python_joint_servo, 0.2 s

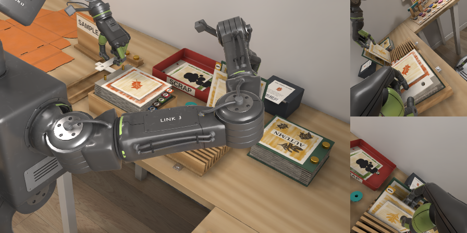R joints 109 53 -99 91 79 -68 42, 581 -279 963, -2 1 -100, 100 -1 -2, 20, tips 15 29 124, 24 65 125, 6 63 125, -10 40 66, -21 39 59. L joints 107 38 -104 92 130 -61 -47, 467 85 920, -4 2 -100, 1 100 2, 9, tips 19 -30 107, 18 -62 108, 7 -45 63, -11 -43 56, -22 -42 51. Torso joints 301. Base. Camera -381 -716 1632, 66 43 -62, 59 -80 7
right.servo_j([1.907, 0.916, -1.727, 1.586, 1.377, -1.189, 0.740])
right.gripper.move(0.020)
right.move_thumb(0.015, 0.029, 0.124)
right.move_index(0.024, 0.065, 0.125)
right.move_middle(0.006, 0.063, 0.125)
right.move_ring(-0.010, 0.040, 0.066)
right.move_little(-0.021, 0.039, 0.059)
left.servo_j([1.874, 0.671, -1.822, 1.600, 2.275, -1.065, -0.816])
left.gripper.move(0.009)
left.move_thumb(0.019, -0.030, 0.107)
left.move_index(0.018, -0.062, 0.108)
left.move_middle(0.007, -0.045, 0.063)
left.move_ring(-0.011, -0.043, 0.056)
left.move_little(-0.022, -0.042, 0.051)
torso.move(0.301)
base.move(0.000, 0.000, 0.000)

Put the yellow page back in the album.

right.servo_j([1.910, 0.940, -1.755, 1.631, 1.367, -1.170, 0.767])
right.move_thumb(0.015, 0.029, 0.125)
right.move_middle(0.007, 0.065, 0.126)
right.move_little(-0.021, 0.039, 0.060)
left.servo_j([1.854, 0.650, -1.827, 1.595, 2.269, -1.044, -0.816])
left.gripper.move(0.000)
left.move_thumb(0.019, -0.035, 0.105)
left.move_index(0.019, -0.055, 0.105)
left.move_ring(-0.011, -0.043, 0.055)
left.move_little(-0.021, -0.042, 0.051)
